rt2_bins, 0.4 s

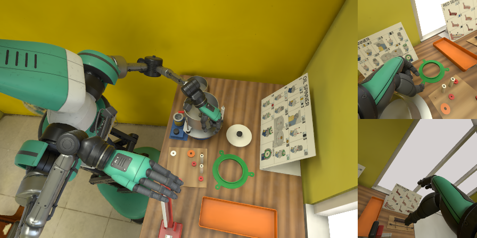R 452 -219 571, 49 -9 -87, 85 -15 50, 96, tips 15 -12 123, 21 106 124, 4 106 125, -13 107 122, -28 104 102. L 541 115 220, -1 -36 -93, -99 10 -3, 13, tips 15 -27 125, 15 -67 126, 6 -43 74, -10 -40 66, -22 -39 59. Base. Camera 574 -343 1129, -18 47 -86, 97 22 -8

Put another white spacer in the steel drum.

0 128 128 128 128 128 128 0 128 128 128 128 128 128 128 128 128 128 128 128 128 128 128 119 100 107 122 129 184 219 128 128 128 128 128 128 128 128 128 128 128 128 128 128 128 128 128 128
